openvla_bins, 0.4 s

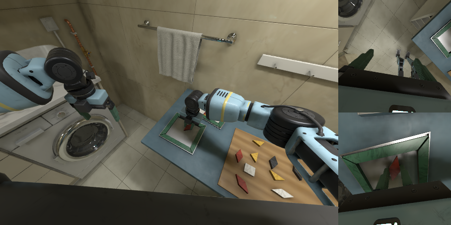R 116 81 665, 0 66 75, 85 39 -35, 30. L -264 19 443, 0 66 75, 100 5 -4, 110. Base. Camera 1355, 0 -66 -75

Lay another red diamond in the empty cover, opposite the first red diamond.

132 119 115 128 128 128 101 128 128 128 128 128 128 255 128 128 128
